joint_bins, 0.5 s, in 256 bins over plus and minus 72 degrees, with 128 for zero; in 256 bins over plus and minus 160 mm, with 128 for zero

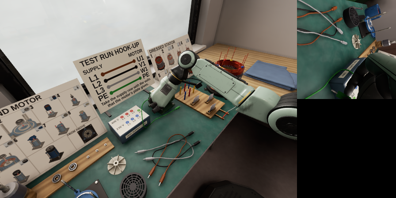R joints 0 13 92 33 -84 -111, 629 102 900, 53 -5 -85, -19 97 -18, 0, tips 22 42 129, 25 66 131, 8 54 77, -13 51 68. Torso joints 751. Camera 272 431 1362, 60 -47 -65, -66 -75 -7

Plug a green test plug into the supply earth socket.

113 118 137 109 169 151 1 128 128 128 128 128 128 128 128 127 128 128 128 128
